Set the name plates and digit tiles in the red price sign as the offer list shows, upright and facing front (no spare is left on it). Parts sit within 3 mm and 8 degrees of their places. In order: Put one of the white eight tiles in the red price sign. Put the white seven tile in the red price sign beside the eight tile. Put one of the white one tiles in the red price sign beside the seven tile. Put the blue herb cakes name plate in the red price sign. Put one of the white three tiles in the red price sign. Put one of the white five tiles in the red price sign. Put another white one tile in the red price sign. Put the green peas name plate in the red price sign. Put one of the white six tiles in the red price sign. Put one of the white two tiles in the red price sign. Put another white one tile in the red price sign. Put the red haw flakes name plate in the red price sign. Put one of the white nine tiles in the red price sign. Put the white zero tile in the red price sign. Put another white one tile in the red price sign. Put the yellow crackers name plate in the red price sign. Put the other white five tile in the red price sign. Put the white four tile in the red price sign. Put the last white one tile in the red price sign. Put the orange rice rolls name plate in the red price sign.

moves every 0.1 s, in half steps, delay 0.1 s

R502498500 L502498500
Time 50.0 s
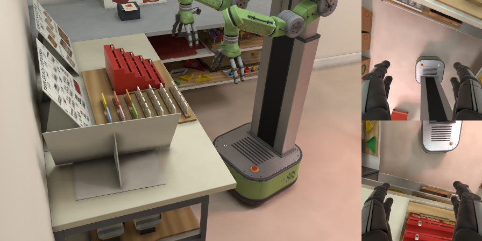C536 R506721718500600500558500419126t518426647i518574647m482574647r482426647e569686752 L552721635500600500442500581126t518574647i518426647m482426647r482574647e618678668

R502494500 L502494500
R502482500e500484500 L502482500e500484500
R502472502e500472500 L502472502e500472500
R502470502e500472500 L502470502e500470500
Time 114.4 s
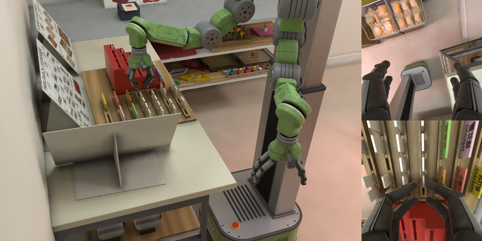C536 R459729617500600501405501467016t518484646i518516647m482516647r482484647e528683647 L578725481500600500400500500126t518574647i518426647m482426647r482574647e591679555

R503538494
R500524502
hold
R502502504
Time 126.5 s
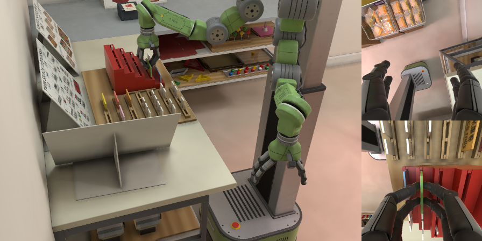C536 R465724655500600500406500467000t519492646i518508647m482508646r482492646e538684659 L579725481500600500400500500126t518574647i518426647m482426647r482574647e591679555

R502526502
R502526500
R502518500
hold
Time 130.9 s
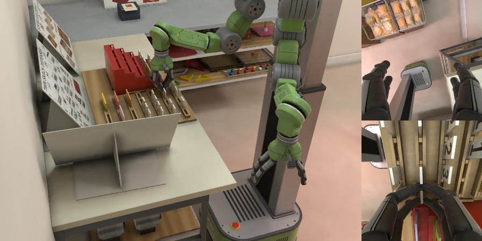C536 R481737633500600500406500467000t519493647i518506647m482509647r482491647e552693657 L578725481500600500400500500126t518574647i518426647m482426647r482574647e591679555

R502458500t500510495i500485492m500483491r500517492
R497446506r500516492
R490438517m500484492
R478434534
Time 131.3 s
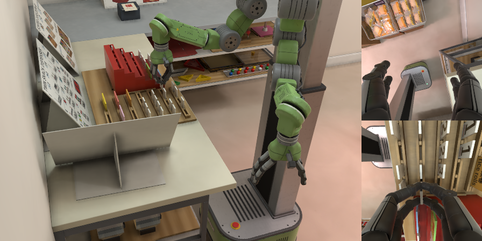C536 R480730633500600500406500467000t519494646i518505646m482508646r482492646e550691657 L578725481500600500400500500126t518574647i518426647m482426647r482574647e591679555

R467432551
R457436564
R450444573
R446456579
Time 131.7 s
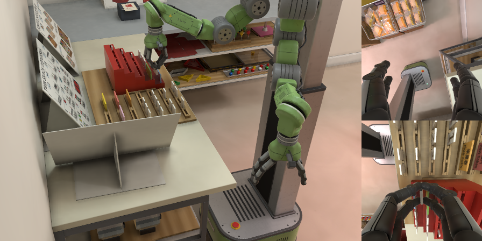C536 R473715644500600500406500467000t519494646i518505646m482508646r482492646e545682657 L578725481500600500400500500126t518574647i518426647m482426647r482574647e591679555

R443470585
R443480589
R441486591
R438488592
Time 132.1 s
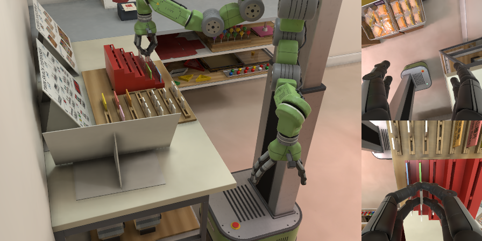C536 R462710659500600499406500467000t519494646i518505646m482508646r482492646e534675660 L578725481500600500400500500126t518574647i518426647m482426647r482574647e591679555

R439490590
R441490589
R443492585
R450500575
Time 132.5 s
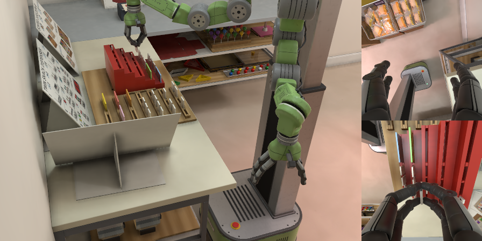C536 R448708680501600499406501467000t519494646i518505646m482508646r482492646e521671667 L578725481500600500400500500126t518574647i518426647m482426647r482574647e591679555

R462510556
R476524534
R491534513
R500534502
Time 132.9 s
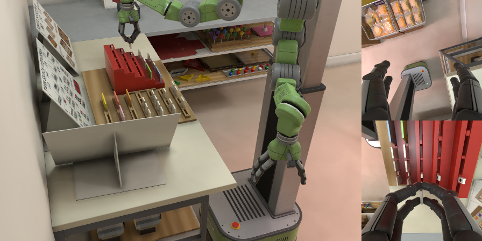C536 R441710690501600499406501467000t519494646i518505646m482508646r482492646e512670673 L578725481500600500400500500126t518574647i518426647m482426647r482574647e591679555

R502524498
R502512498
hold
hold
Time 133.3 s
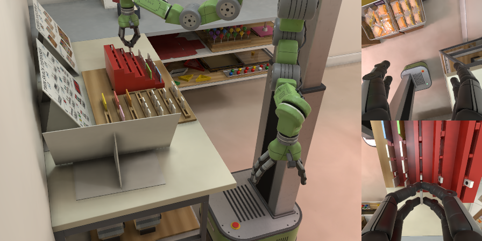C536 R441716691500600500406500467000t519494646i518505646m482508646r482492646e513674673 L578725481500600500400500500126t518574647i518426647m482426647r482574647e591679555

R502500500
hold
R502502500500504500500
R504508500500508500500
R504516500500508500500
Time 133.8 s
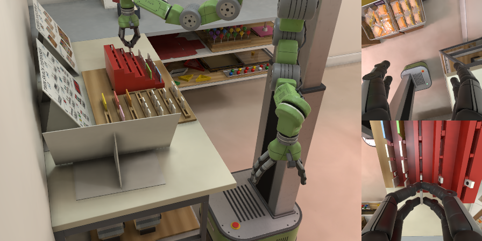C536 R441716691500600500405500468000t519494646i518505646m482508646r482492646e513674673 L578725481500600500400500500126t518574647i518426647m482426647r482574647e591679555

R504524500
R502526500
R502520500
R502512500
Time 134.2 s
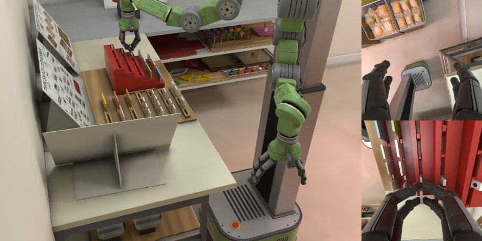C536 R441721691500600500404500471000t519494646i518505646m482508646r482492646e514676672 L578725481500600500400500500126t518574647i518426647m482426647r482574647e591679555

hold
hold
hold
hold
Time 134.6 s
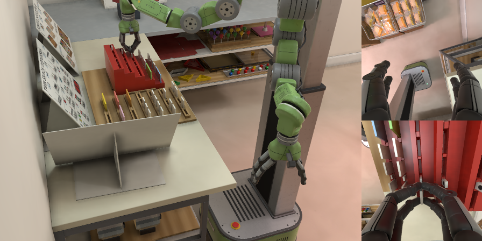C536 R441722691500600500404500471000t519494646i518505646m482508646r482492646e514677672 L578725481500600500400500500126t518574647i518426647m482426647r482574647e591679555

hold
Rt500507496i500488494m500486493r500513494
Rt500500498i500497497m500495497r500505497
Rt500493501i500507501m500505500r500496500
Rt500491501i500511501m500508500r500492500
Rm500509501r500492501
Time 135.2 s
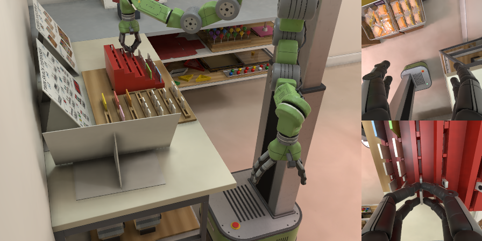C536 R441722691500600500404500471001t519491645i518507645m482510646r482490646e514677672 L578725481500600500400500500126t518574647i518426647m482426647r482574647e591679555

Rm500506501
Rm500502501r500498501
hold
R502494500
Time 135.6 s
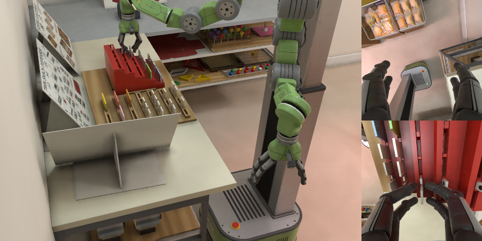C536 R441722691500600500404500471015t519485646i518515646m482517647r482483647e514677672 L578725481500600500400500500126t518574647i518426647m482426647r482574647e591679555

R502486500
R505476494
R508466485
R518468464
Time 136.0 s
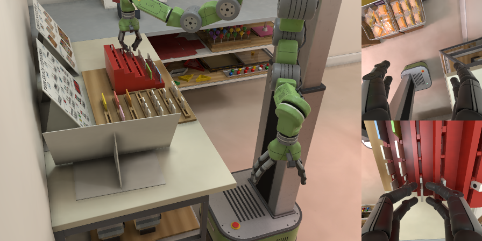C536 R441719690500600500404500471015t519484646i518516646m482516647r482484647e514676672 L578725481500600500400500500126t518574647i518426647m482426647r482574647e591679555

R528478441
R538492417
R542502404
R544510398500498500500
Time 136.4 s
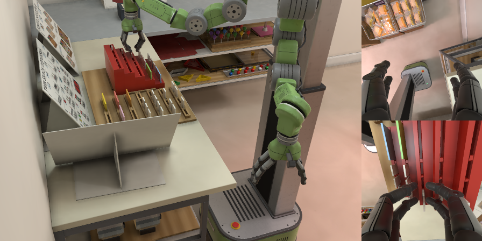C536 R446715679499600500404500471015t519484646i518516646m482516647r482484647e519677667 L578725481500600500400500500126t518574647i518426647m482426647r482574647e591679555

R544514398
R544514398498498498500
R544516400
R544516400
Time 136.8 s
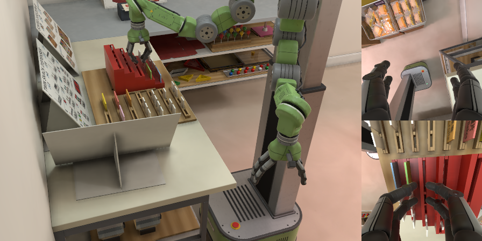C536 R456718655500600501405500470015t519484646i518516646m482516647r482484647e528681660 L578725481500600500400500500126t518574647i518426647m482426647r482574647e591679555

R544518400498498500500
R544520400
R544524400
R544526402498498500500
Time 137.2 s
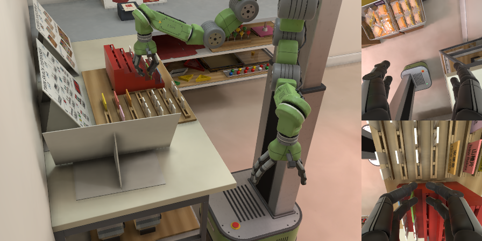C536 R465722634500600501405500469015t519484646i518516646m482516647r482484647e534686654 L578725481500600500400500500126t518574647i518426647m482426647r482574647e591679555

R544530404
R541534410
R534536423
R526538444498498500500
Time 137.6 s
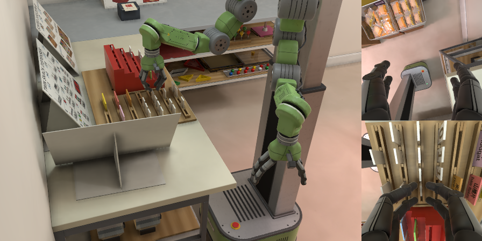C536 R473729614500600501405500468015t519484646i518516646m482516647r482484647e538690649 L578725481500600500400500500126t518574647i518426647m482426647r482574647e591679555

R515540469
R507534489
R502524498498500500500
R502514502
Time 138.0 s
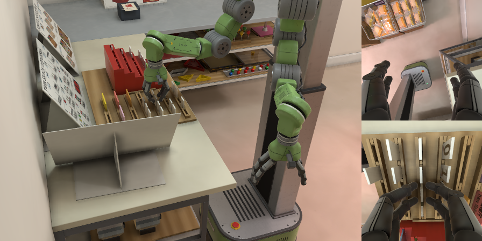C536 R476736608500600501405500468015t519484646i518516646m482516647r482484647e539693647 L578725480500600500400500500126t518574647i518426647m482426647r482574647e591679555

hold
R502500502
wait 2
Rt500504500i500496500m500494499r500506499
hold
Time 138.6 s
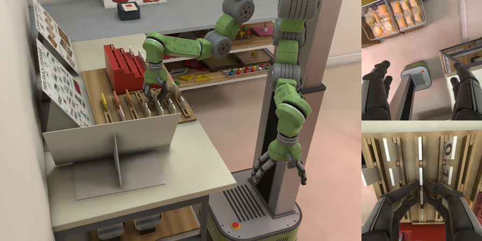C536 R476738608500600500405500468015t519484646i518516646m482516647r482484647e539694647 L578725481500600500400500500126t518574647i518426647m482426647r482574647e591679555

Rt500504500i500496500m500494500r500506500
Rt500504500i500495500m500496500r500504500
Rt500504500m500496500r500504500
Rt500504500i500495500m500495500r500505500
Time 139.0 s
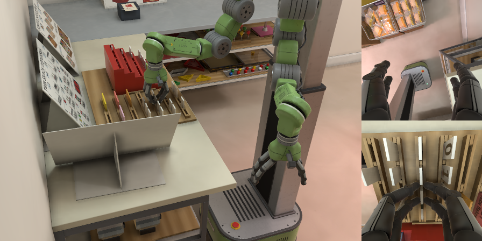C536 R476738608500600500405500468006t519489646i518512646m482510647r482490647e539694647 L578725481500600500400500500126t518574647i518426647m482426647r482574647e591679555

Rt500504500i500495500m500499500r500501500
Rt500504500i500495500
R502496502t500502499i500497498m500494497r500506497
R502488502t499505497i500492495m500488495r500512495
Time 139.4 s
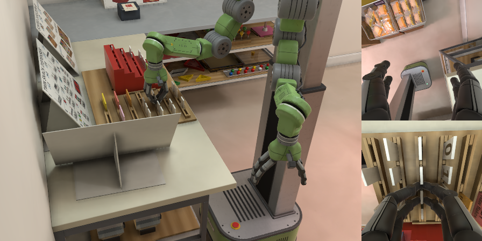C536 R476738608500600500405500468000t519494647i518507647m482509647r482490647e539694647 L578725481500600500400500500126t518574647i518426647m482426647r482574647e591679555

R500472502t499508496i500487493m500484493r500516493
R500456502t500508496i500488494
R500444502
R502438502i500488494m500484493r500516493
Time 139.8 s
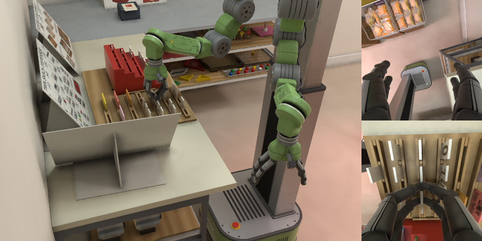C536 R476733608500600500405500468000t518494646i518506645m482508647r482492647e539692647 L578725481500600500400500500126t518574647i518426647m482426647r482574647e591679555

R497442514t500509495i500486493m500483491r500517491
R489448531
R476458556
R466468581m500483492r500517492
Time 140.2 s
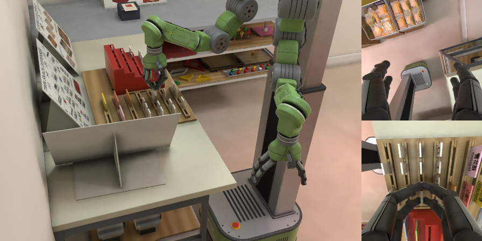C536 R474721611500600500405499468000t519495645i518506645m482508646r482492646e537687647 L579725481500600500400500500126t518574647i518426647m482426647r482574647e591679555

R460476596
R458480602
R458482602
R457484604
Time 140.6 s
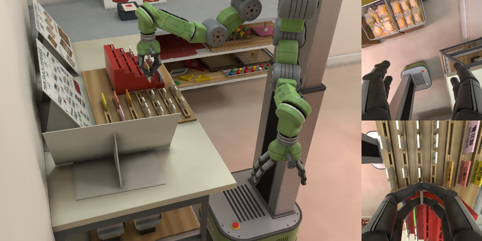C536 R468716626500600499405500468000t519495645i518506645m482508646r482492646e535681652 L578725481500600500400500500126t518574647i518426647m482426647r482574647e591679555

R457486604
R455488604
R456488602
R458488602
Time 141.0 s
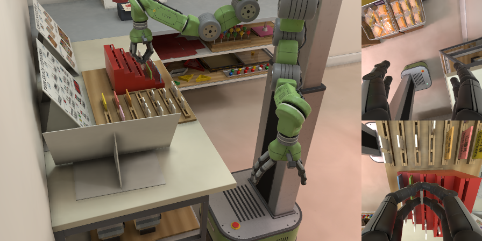C536 R457713650500600499405500468000t519495645i518506645m482508646r482492646e529678657 L578725481500600500400500500126t518574647i518426647m482426647r482574647e591679555

R458490600
R461494593
R468502575
R481514552
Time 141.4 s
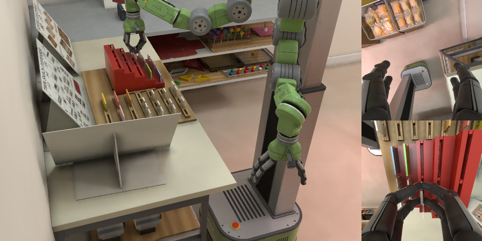C536 R450711668500600499405500468000t519495645i518506645m482508646r482492646e521675664 L578725481500600500400500500126t518574647i518426647m482426647r482574647e591679555

R491520529
R497520510
R502512500
hold
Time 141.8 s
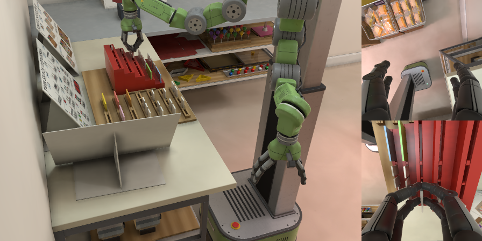C536 R446714678500600499405500468000t519495645i518506645m482508646r482492646e518676667 L578725481500600500400500500126t518574647i518426647m482426647r482574647e591679555

R502500498
hold
hold
hold
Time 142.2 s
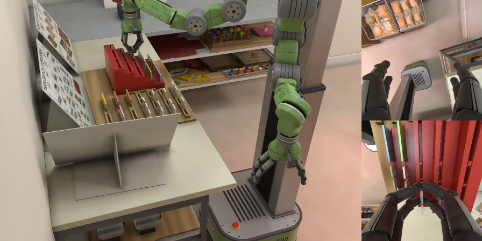C536 R446716677500600500405500468000t519495645i518506645m482508646r482492646e518677667 L578725481500600500400500500126t518574647i518426647m482426647r482574647e591679555

R502506502
R504512502
R504520500
R502526500
R502524500
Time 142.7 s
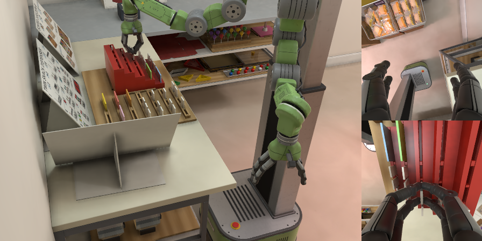C536 R446718677500600500405500468000t519495645i518506645m482508646r482492646e519678667 L578725481500600500400500500126t518574647i518426647m482426647r482574647e591679555

R502518500
R502508500
hold
hold
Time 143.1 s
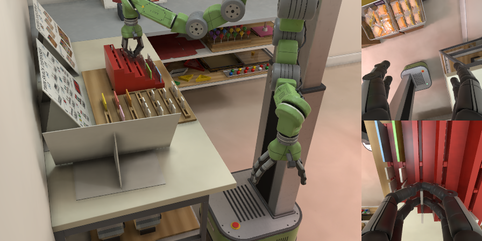C536 R445722677500600500405500468000t519495645i518506645m482508646r482492646e519680667 L578725481500600500400500500126t518574647i518426647m482426647r482574647e591679555

hold
Rt500504498i500492496m500489495r500511495
Rt500496500i500502499m500500498r500500498
Rt500490501i500509501m500507500r500493500
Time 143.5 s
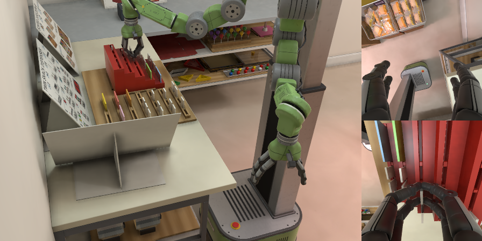C536 R446722677500600500405500468000t519494645i518506645m482508646r482492646e519680667 L578725481500600500400500500126t518574647i518426647m482426647r482574647e591679555

Ri500510501m500508500r500492500
Rm500508501r500492501
Ri500504501m500504501r500496501
Rr500499500
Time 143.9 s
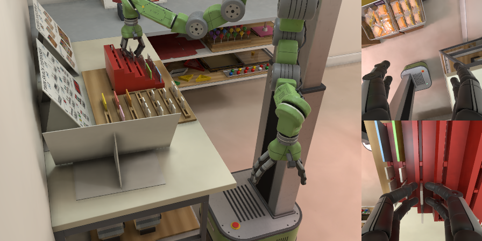C536 R446722677500600500405500468014t519485646i518515646m482516646r482484646e519680667 L578725481500600500400500500126t518574647i518426647m482426647r482574647e591679555

hold
R502490500
R502482498
R505470490
R508466477
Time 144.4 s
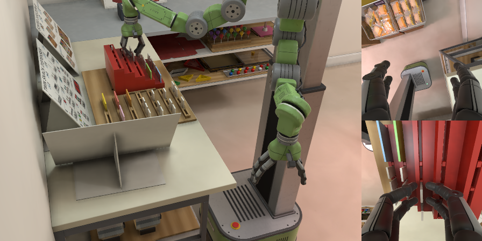C536 R446720677500600500405500468015t519485646i518516647m482517647r482484646e519680667 L578725481500600500400500500126t518574647i518426647m482426647r482574647e591679555

R515472451
R522484426
R526496406
R527502396
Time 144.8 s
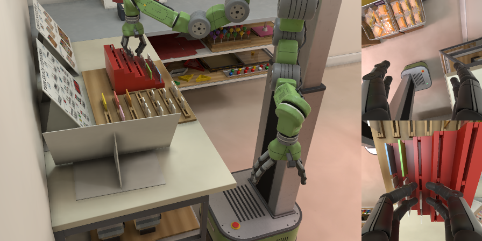C536 R449715665500600500405500468015t519485646i518516647m482517647r482484646e521678663 L578725481500600500400500500126t518574647i518426647m482426647r482574647e591679555

R527506392
R527508394
R529512396
R529516396
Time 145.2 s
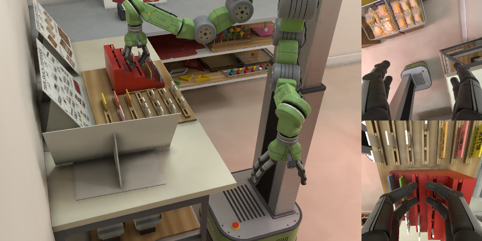C536 R454717643500600501405500468015t519485646i518516647m482517647r482484646e525681656 L578725481500600500400500500126t518574647i518426647m482426647r482574647e591679555

R529522396
R526530400
R526538404
R524542406
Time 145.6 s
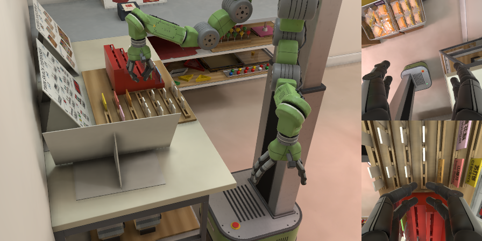C536 R458721624500600501405500468015t519485646i518516647m482517647r482484646e527685648 L578725481500600500400500500126t518574647i518426647m482426647r482574647e591679555

R522546418
R519546434
R512544459
R506540481
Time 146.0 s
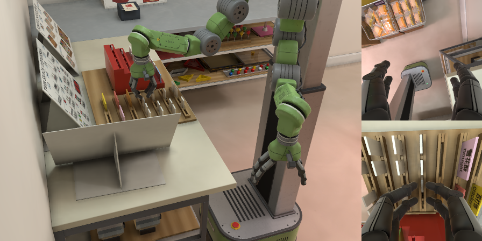C536 R463732606500600501405501468015t519485646i518516647m482516647r482484646e528688642 L578725480500600500400500500126t518574647i518426647m482426647r482574647e591679555

R503532494
R502520500
R502508504
R502502504
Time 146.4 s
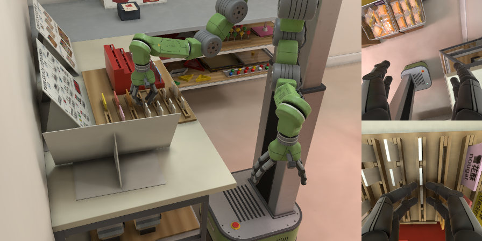C536 R463738604500600500405500468015t519485646i518516647m482516647r482484646e529690642 L578725481500600500400500500126t518574647i518426647m482426647r482574647e591679555

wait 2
Rt500505500i500495500m500494500r500504500
hold
Ri500495500m500494500r500504500
Rt500505500i500495500m500494500r500505500
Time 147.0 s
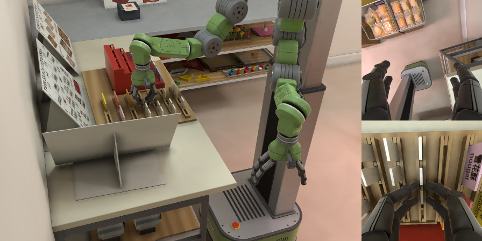C536 R463738604500600500405500468009t519488646i518513647m482513647r482486646e529690642 L578725481500600500400500500126t518574647i518426647m482426647r482574647e591679555

Ri500495500m500494500
Rt500504500i500495500m500494499r500504500
Rt500501500i500499500m500497499r500501500
Rt500504498i500494497m500492496r500507497
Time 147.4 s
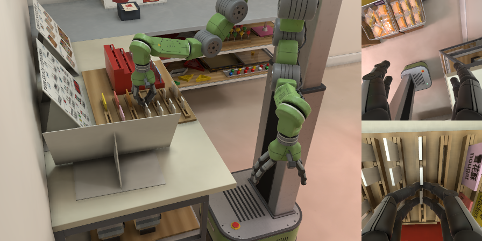C536 R463738604500600500405500468000t519493647i518508647m482508648r482489647e529690642 L578725481500600500400500500126t518574647i518426647m482426647r482574647e591679555

Rt500508496i500488494m500486493r500513494
Rt500510495i500485492m500483491r500517492
R500494502
R502486502
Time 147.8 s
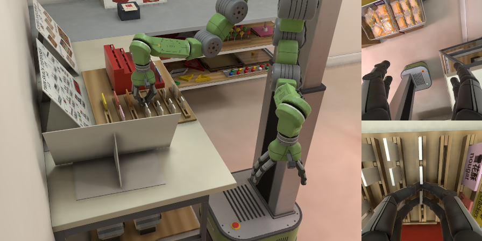C536 R463738604500600500405500468000t519494646i518506646m482507646r482490646e529690642 L578725481500600500400500500126t518574647i518426647m482426647r482574647e591679555

R502474502
R502460502
R499448510
R496446524
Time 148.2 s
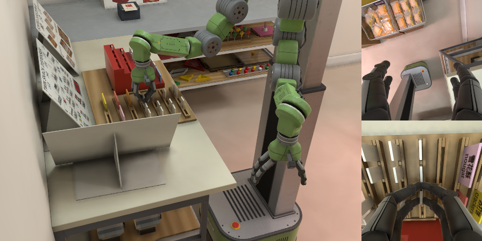C536 R463733604500600500405500468000t519494646i518505645m482506646r482491646e528689642 L578725481500600500400500500126t518574647i518426647m482426647r482574647e591679555

R489448547
R485454569
R481458587
R480460598
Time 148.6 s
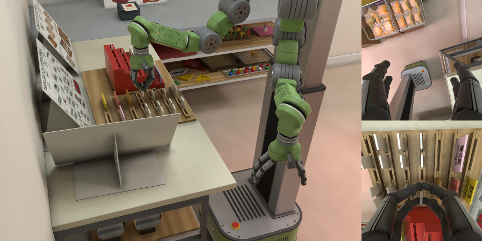C536 R461723612499600499405499468000t519494646i518505645m482506646r482491646e527686644 L578725480500600500400500500126t518574647i518426647m482426647r482574647e591679555

R478464602
R478472602
R478480602
R477488604
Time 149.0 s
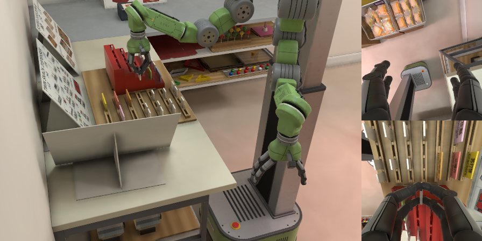C536 R457715632500600499405499468000t519494646i518505645m482506646r482491646e526681651 L578725481500600500400500500126t518574647i518426647m482426647r482574647e591679555

R477494606
R477498606
R480500600
R483504585
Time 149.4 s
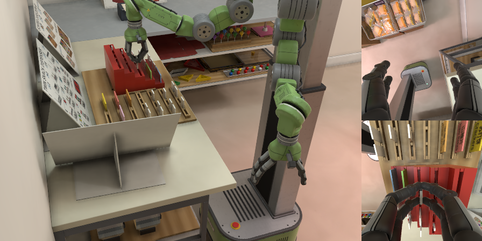C536 R452714654500600499405500468000t519494646i518505645m482506646r482491646e524679658 L578725481500600500400500500126t518574647i518426647m482426647r482574647e591679555

R488506561
R492506535
R498506516
R502502504
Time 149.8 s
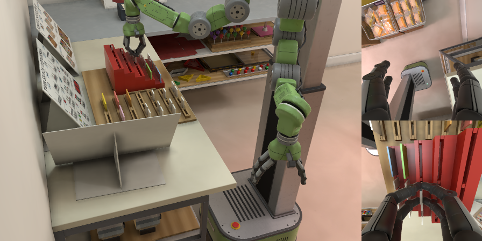C536 R449715667500600499405500468000t519494646i518505645m482506646r482491646e521679663 L578725481500600500400500500126t518574647i518426647m482426647r482574647e591679555

hold
hold
hold
R502506500500496500500
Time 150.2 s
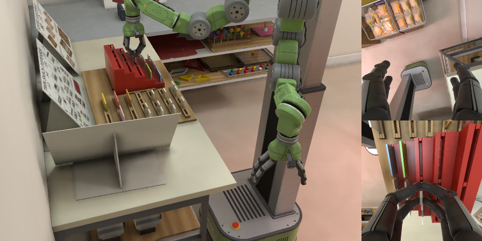C536 R449716668500600500405500468000t519494646i518505645m482506646r482491646e521679663 L578725481500600500400500500126t518574647i518426647m482426647r482574647e591679555

R502514500500494500500
R502522500e502508498
R502524500500498500500e506506499
R502522502
